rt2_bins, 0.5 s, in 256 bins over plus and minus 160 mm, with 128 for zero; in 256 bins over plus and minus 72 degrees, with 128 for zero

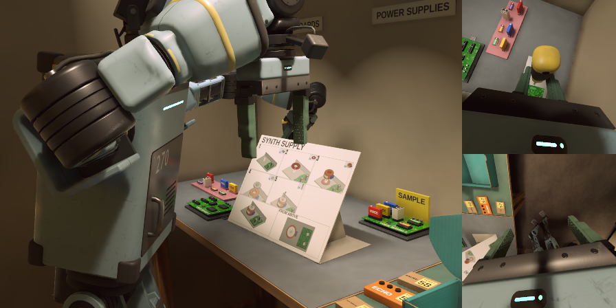R 368 -370 394, 0 0 -100, -57 -82 0, 110. L 352 688 220, -48 44 -76, 71 70 -4, 30. Base. Camera 409 -1051 518, -15 97 -20, 99 15 -5

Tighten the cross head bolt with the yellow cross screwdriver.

0 128 128 128 128 128 128 0 117 137 118 135 134 134 255 128 128 128
